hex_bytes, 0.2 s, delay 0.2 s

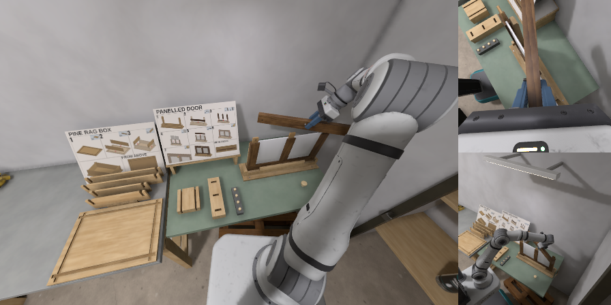R 356 418 561, -43 89 12, 26 0 97, 22. Base. Camera 766, 0 73 68, 100 0 0

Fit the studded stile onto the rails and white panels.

86D89F8848CA80267FFF6800800800
